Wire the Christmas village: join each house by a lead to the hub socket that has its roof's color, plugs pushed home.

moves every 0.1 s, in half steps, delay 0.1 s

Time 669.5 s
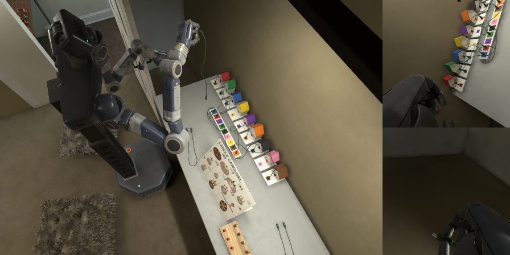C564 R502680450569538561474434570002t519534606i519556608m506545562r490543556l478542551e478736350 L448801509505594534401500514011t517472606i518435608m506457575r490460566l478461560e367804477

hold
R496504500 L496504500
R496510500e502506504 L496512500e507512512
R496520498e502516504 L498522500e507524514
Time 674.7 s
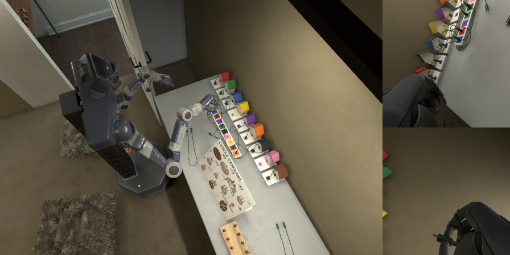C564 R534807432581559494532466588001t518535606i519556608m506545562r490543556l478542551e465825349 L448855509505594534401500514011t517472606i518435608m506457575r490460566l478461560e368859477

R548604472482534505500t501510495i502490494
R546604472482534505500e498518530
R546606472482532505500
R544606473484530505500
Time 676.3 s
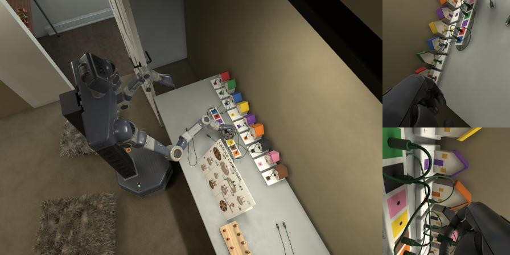C564 R559875413550554432582497557002t519534607i519556608m506545562r490543556l478542551e464834372 L448855509505594534401500514011t517472606i518435608m506457575r490460566l478461560e368859477

Rt500505498m500500501
R498502500
R500520502t500504498i501496498l500499500
R502540502498500502500m500500501r500500501l500499501
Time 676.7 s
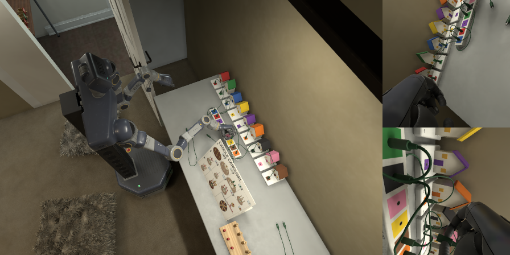C564 R559875413550555432582497557002t518534607i519556608m506545563r490543556l478542551e464834373 L448855509505594534401500514011t517472606i518435608m506457575r490460566l478461560e368859477

R502554504496500504500
R502558504m500500501
R500548502500498502500m500499501l501500501
R498534500r500499501
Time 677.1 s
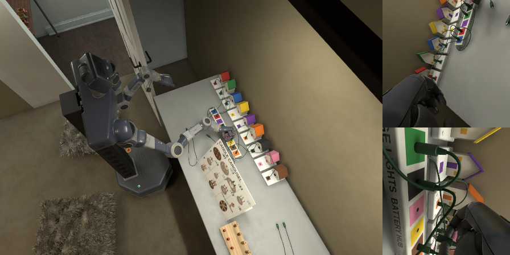C564 R560887414548554431582500557002t518534607i519556608m506545564r490543557l478541552e464834379 L448855509505594534401500514011t517472606i518435608m506457575r490460566l478461560e368859477

R498518498500500500500i500497498m500500501
Rm500500501
hold
hold
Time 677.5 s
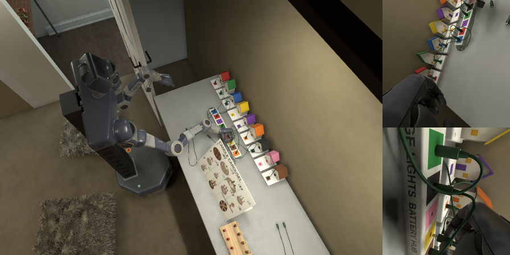C564 R560890414548555431582500558002t518534607i519557608m506544565r490542558l479541553e464834380 L448855509505594534401500514011t517472606i518435608m506457575r490460566l478461560e368859477

R500506498
R500512498
R498512500
R498508500
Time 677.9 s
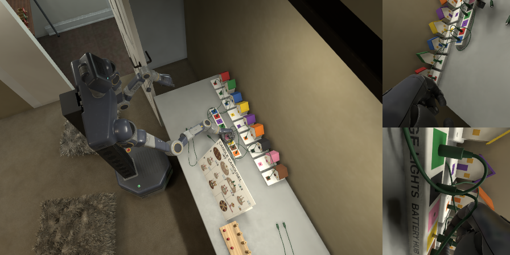C564 R560891414548555431582500558001t518534607i519557608m506544565r490542558l479541553e464834381 L448855509505594534401500514011t517472606i518435608m506457575r490460566l478461560e368859477

hold
Ri501496498
Rt501505498i501495497
Ri501494497m500501499r500501499l500500499
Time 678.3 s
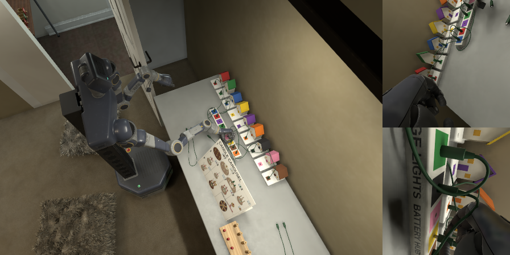C564 R560892414548555432582500558001t518534606i519557608m506544565r490542558l479541553e464834381 L448855509505594534401500514011t517472606i518435608m506457575r490460566l478461560e368859477

R498504500502500502500t501507497i501493497m500501498r500501498
R496504500512500505500
R494504500523500506500
R494504498527500508500i501493496m500500499l500501499
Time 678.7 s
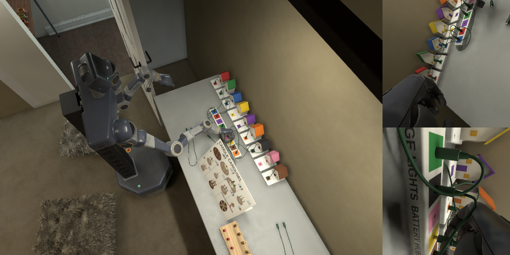C564 R560892415547562437582497558001t518534606i519556608m506545563r490543556l478541552e463835378 L448855509505594534401500514011t517472606i518435608m506457575r490460566l478461560e368859477

R494504498527498510500t500508496
R494504500523498508500e498502472
R494504500514500505500
R496504500508500501500
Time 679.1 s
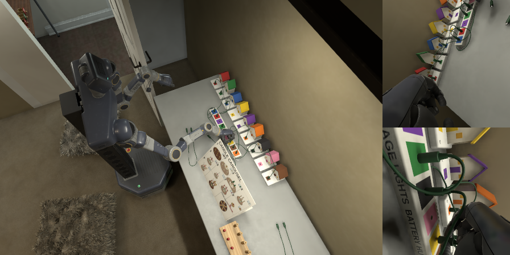C564 R559893415544573448581492557001t517535606i518557608m506545563r490543556l478542551e462836372 L448855509505594534401500514011t517472606i518435608m506457575r490460566l478461560e368859477

hold
hold
hold
hold
hold
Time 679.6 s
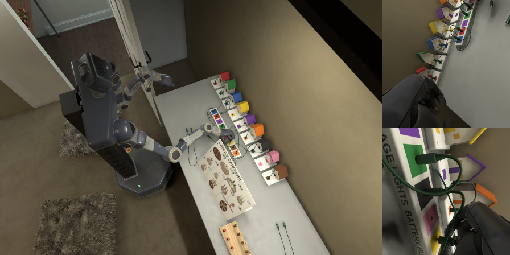C564 R559893415544574449581491557001t517535606i518557608m506545563r490543556l478542551e462837372 L448855509505594534401500514011t517472606i518435608m506457575r490460566l478461560e368859477

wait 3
R498500500t502514492i503486491m500499502r500500501l501499501
Rt504523485i505478484
Rt505528480i507474479m500500501
Ri506474478r499500500
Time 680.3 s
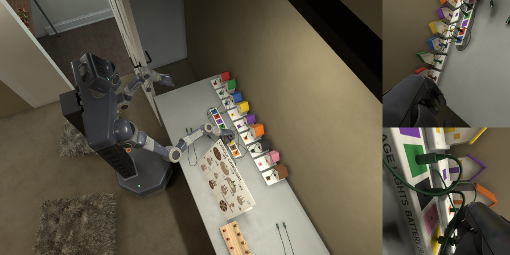C564 R559893415544574449581491557000t517535606i518557609m506544564r490543557l479541552e462837372 L448855509505594534401500514011t517472606i518435608m506457575r490460566l478461560e368859477

R498504500t505527481i506474479m500501499r499500499l500501499
R498510500502500498500t504523484i505477482m500501498r499501498
R496514500502500496500t504519488i505480486m500501497l500501498
R496518498502500496500m500500498
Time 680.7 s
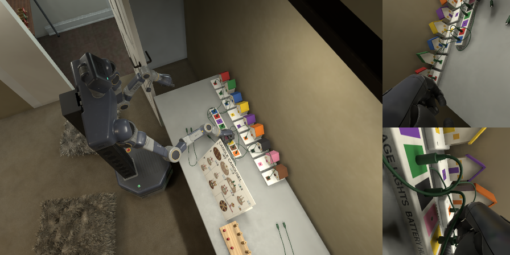C564 R559893415545574450581489557001t516536607i518557609m506546562r489543555l478542550e461837372 L447855509505594534401500514011t517472606i518435608m506457575r490460566l478461560e368859477

R496520498504500498500t504521486i505478484
R496522498504500498500t505524484i506476482m500500501l500500501
R496520500502500498500t505526481i506474479m500500501
R496520500502500498500t506528479i507472476
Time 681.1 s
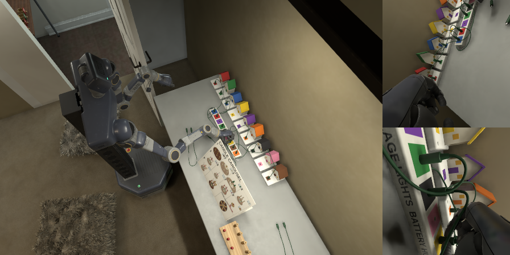C564 R559895415547573451581486557000t515536606i518558609m506546562r489544555l478542550e460838372 L447855509505594534401500514011t517472606i518435608m506457575r490460566l478461560e368859477

hold
R496518500
hold
hold
R496512500t506524483i506474479m500499501r500499501l501499501
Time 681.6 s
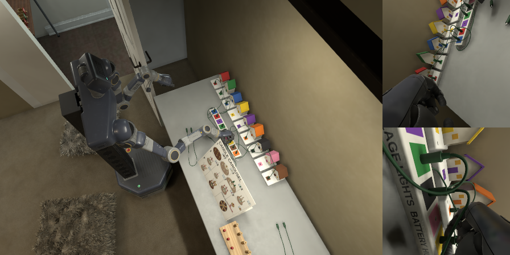C564 R559895415548573452581485557000t515537606i518558610m506546562r489544555l477542551e460838372 L447855509505594534401500514011t517472606i518435608m506457575r490460566l478461560e368859477

R496506500t504513492i503486489m500499505r500500503l501498503
R496504500t503498499i500502496m500499507r501497508l501498505
Rt502491502i499508498m500497509r501498506l501498505
R492502505t502489502i498509498m500499506r500499505
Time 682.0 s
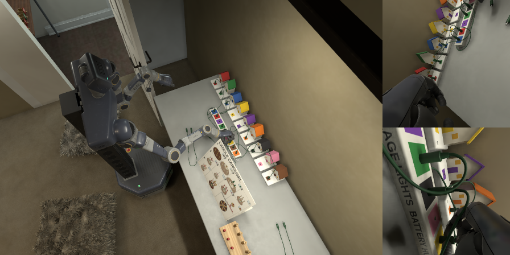C564 R559895415547574452581485557001t516536605i519559608m506544567r490542560l478540554e460838372 L448855509505594534401500514011t517472606i518435608m506457575r490460566l478461560e368859477

R492494505m500500504r500499504
R485480511t500497499i499502500m500501504r500499504l500500502
R476464522t500501499i500500501m500501503r500500504
R464450533r500500502l500500502
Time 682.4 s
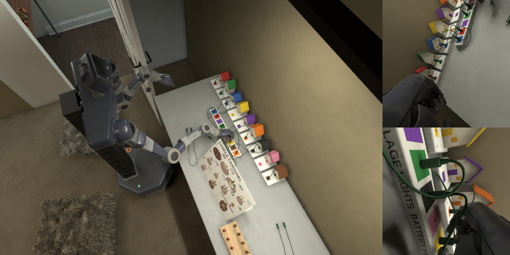C564 R556892417547574452581485557014t518527607i517567607m506543574r490540565l478539557e459839371 L448855509505594534401500514011t517472606i518435608m506457575r490460566l478461560e368859477

R459446539
R459452539r500500499l501500501
R465460535r500500499
R474472524
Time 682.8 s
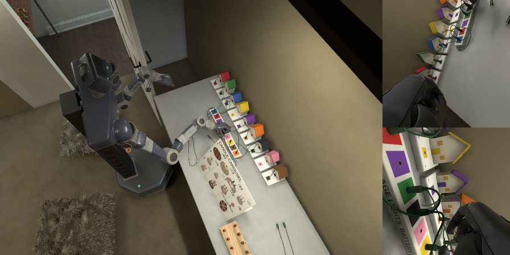C564 R548881426548574452581485557012t518528606i517566608m506544575r490540566l479539559e458840371 L448855509505594534401500514011t517472606i518435608m506457575r490460566l478461560e368859477

R483484513e508492503
R492494507
hold
hold
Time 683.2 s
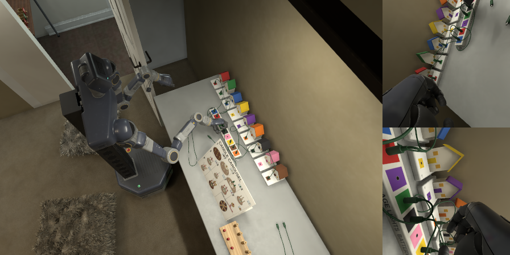C564 R545877429547574452581485557012t518528606i517566608m506544575r490540566l479539559e458840371 L448855509505594534401500514011t517472606i518435608m506457575r490460566l478461560e368859477

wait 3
R498500498
hold
R498502498
hold
hold
R485478493500492502500i500499500m500500499 L503498486491510489500
R469454488498484504500 L508494471482524479500
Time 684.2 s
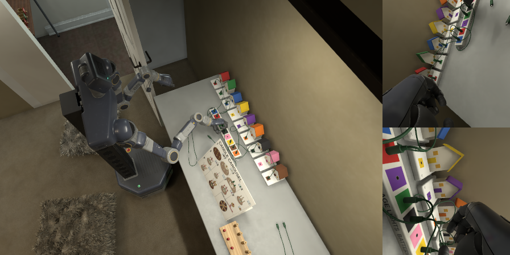C564 R545877428548574452580486558012t518528606i517566608m506544575r490540566l479539559e457840370 L448855509506594533401501515011t517472606i518435608m506457575r490460566l478461560e367859476

R452436480498474504500 L513490459474532470500
R442426474496466504500e477504434 L516490453467538464500
R434426471496462506500e476498428 L518490450461538463500
R428434471495458508500e474492428 L522490448457538463500
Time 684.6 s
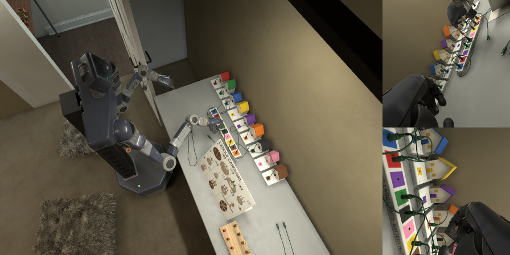C564 R534862424555574462566489574012t518528606i517566608m506544574r490540566l479539559e451842356 L452853499533594507411528536011t517472606i518435608m506457575r490460566l478461560e365859470

R421450470493454509500e468488424 L524492446451538466500
R417466466492452507500e464482421 L524494444448538470500
R417488464492452507500 L524496442444538474500
R423506468492454507500 L523498438442538480500
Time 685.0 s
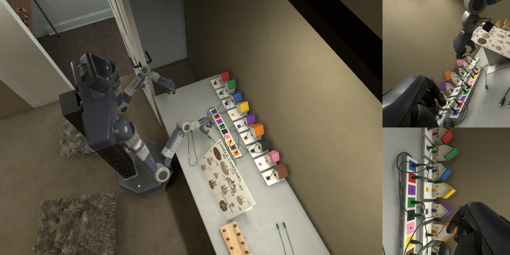C564 R518852419562575479537495593012t518528606i517566608m506544574r490540566l479539559e441840339 L458850485549578462433562541011t517472606i518435608m506457575r490460566l478461560e366859472

R440516477494464504500 L521504434441538490500
R459520483496476504500 L517514433444540500500
R479514492496488502500 L507528437457546515500
R494506496498496502500 L494540446474552528500
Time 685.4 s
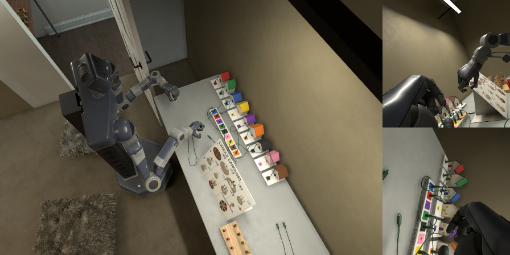C564 R506854414564576491515500599012t518528606i517566608m506544574r490540566l479539559e434836330 L462851469534552421446579529011t517472606i518435608m506457575r490460566l478461560e370859481

L477550466500556532500
L463556485524556530500e544482573
L454558502540552525500e539480567
L451558512550548518500e532480556
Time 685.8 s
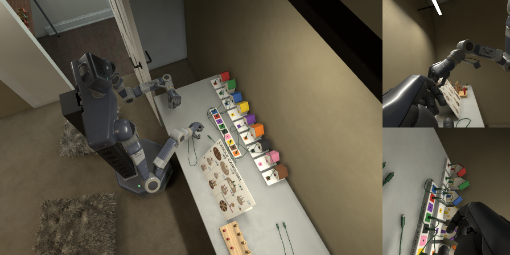C564 R506855414563577491514500599012t518528606i517566608m506544574r490540566l479539559e434836330 L455862463487559420446563555011t517472606i518435608m506457575r490460566l478461560e379855495

L449554518555544514500
L448554522557542510500
L450552524557540506500e509480543
L452548524554534504500e502474556
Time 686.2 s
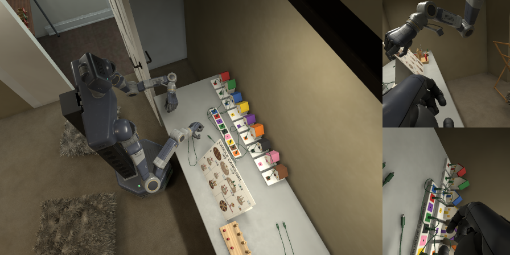C564 R506855414563577491514500599012t518528606i517566608m506544574r490540566l479539559e434836330 L443875468459582459466528590011t517472606i518435608m506457575r490460566l478461560e383852504

R496502500 L461538521542526503500e498476548
L473526514528516502500e501482534
L486514505514508501500e502490520
L494504500
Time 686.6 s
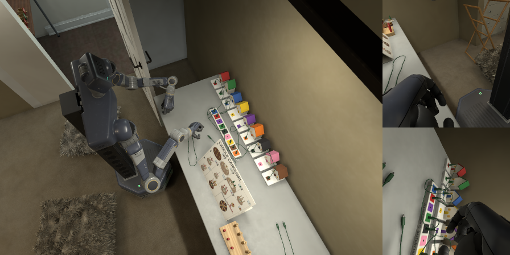C564 R506855414563577491514500599012t518528606i517566608m506544574r490540566l479539559e434836330 L435883474454588491482501598011t517472606i518435608m506457575r490460566l478461560e382848512

hold
hold
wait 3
L500502498
hold
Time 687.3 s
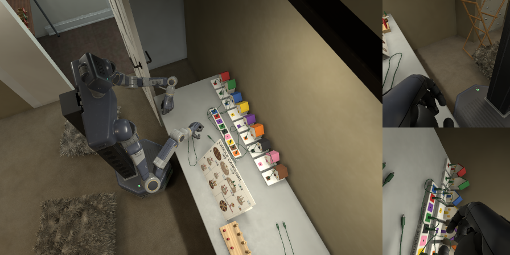C564 R506855414563577491514500599012t518528606i517566608m506544574r490540566l479539559e434836330 L435883474454588491483500598011t517472606i518435608m506457575r490460566l478461560e382848512

hold
hold
B500500498
B502502491
B505504480
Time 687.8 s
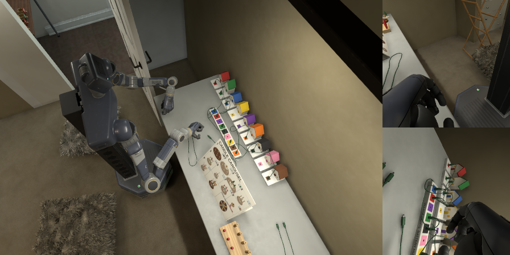C564 R506855414563577491514500599012t518528606i517566608m506544574r490540566l479539559e433836329 L436883473454588492483500599011t517472606i518435608m506457575r490460566l478461560e384848512

B507506470
B509507461
B511508452
B513510444
